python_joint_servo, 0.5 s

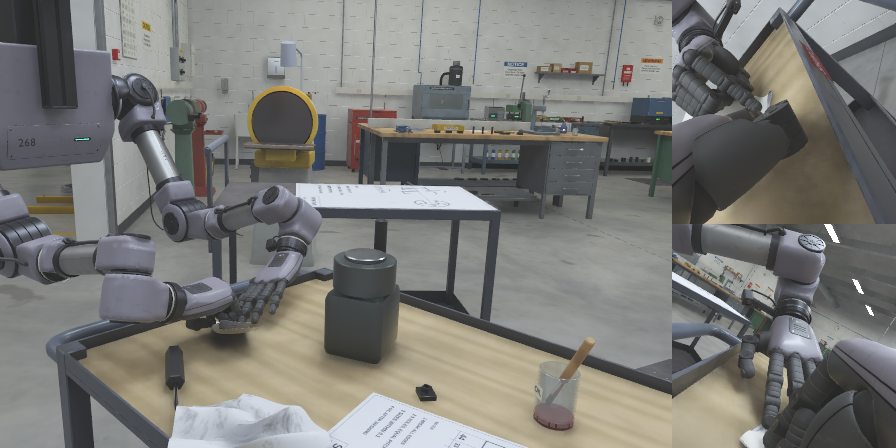R joints 37 -7 66 63 -89 -71, 585 8 852, -2 55 -84, 12 83 54, 0, tips 21 44 80, 21 49 125, 5 43 75, -11 40 66, -27 38 60. L joints 31 -1 81 41 -93 -82, 596 135 817, 25 -10 -96, -4 99 -11, 44, tips 55 -91 68, 31 -145 95, 5 -153 101, -20 -145 97, -44 -122 85. Torso joints 409. Base. Camera 1282 -644 1267, -56 80 -23, 81 58 3
right.servo_j([0.643, -0.117, 1.147, 1.108, -1.547, -1.232])
right.gripper.move(0.000)
right.move_thumb(0.021, 0.044, 0.080)
right.move_index(0.021, 0.049, 0.125)
right.move_middle(0.005, 0.043, 0.075)
right.move_ring(-0.011, 0.040, 0.066)
right.move_little(-0.027, 0.038, 0.060)
left.servo_j([0.538, -0.024, 1.407, 0.719, -1.615, -1.431])
left.gripper.move(0.044)
left.move_thumb(0.055, -0.091, 0.068)
left.move_index(0.031, -0.145, 0.095)
left.move_middle(0.005, -0.153, 0.101)
left.move_ring(-0.020, -0.145, 0.097)
left.move_little(-0.044, -0.122, 0.085)
torso.move(0.409)
base.move(0.000, 0.000, 0.000)

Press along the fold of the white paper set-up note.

right.servo_j([0.638, -0.117, 1.151, 1.107, -1.547, -1.232])
right.move_thumb(0.021, 0.045, 0.080)
right.move_index(0.021, 0.053, 0.126)
right.move_little(-0.027, 0.038, 0.059)
left.servo_j([0.532, -0.032, 1.402, 0.702, -1.610, -1.437])
left.gripper.move(0.042)
left.move_index(0.030, -0.142, 0.098)
left.move_little(-0.045, -0.122, 0.085)
